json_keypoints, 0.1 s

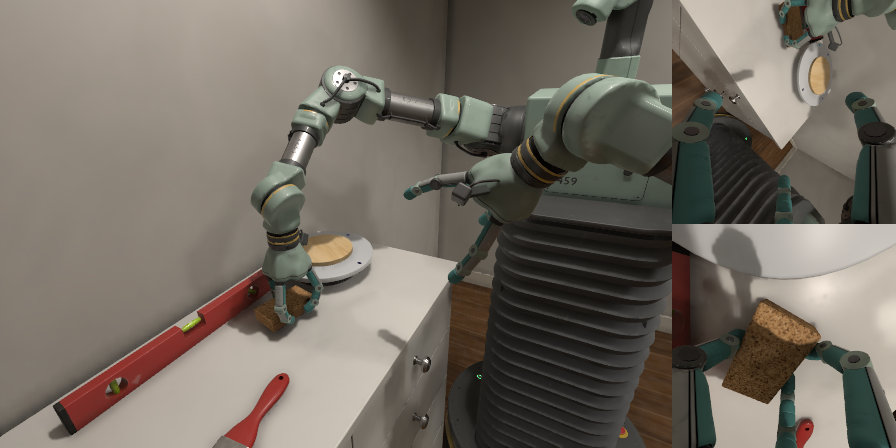R 523 -463 28, 0 -2 -100, 20 98 -2, 58, tips 0 -54 146, 22 18 145, -22 18 145. L 438 -175 229, -20 -65 -73, 13 -76 64, 142, tips 0 82 147, 71 -41 147, -71 -41 147. Camera 941 -25 471, -74 -54 -40, -56 82 -8
{"right": {"points": [522.7, -460.4, 147.7, 515.6, -501.0, 28.4, 530.9, -424.3, 27.0], "thumb": [0.0, -54.3, 146.4], "index": [22.3, 18.1, 144.7], "middle": [-21.5, 18.3, 144.6]}, "left": {"points": [461.6, -96.5, 317.3, 448.9, -236.2, 281.3, 427.2, -113.5, 177.6], "thumb": [0.0, 82.0, 146.6], "index": [71.1, -41.0, 146.5], "middle": [-71.1, -41.0, 146.5]}}

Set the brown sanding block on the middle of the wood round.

{"right": {"points": [525.9, -460.4, 187.7, 520.5, -493.7, 68.3, 532.9, -431.5, 67.2], "thumb": [0.0, -36.5, 144.5], "index": [15.0, 8.2, 140.9], "middle": [-15.5, 7.4, 140.7]}, "left": {"points": [450.5, -113.7, 300.4, 438.0, -256.7, 281.1, 410.9, -146.8, 165.1]}}
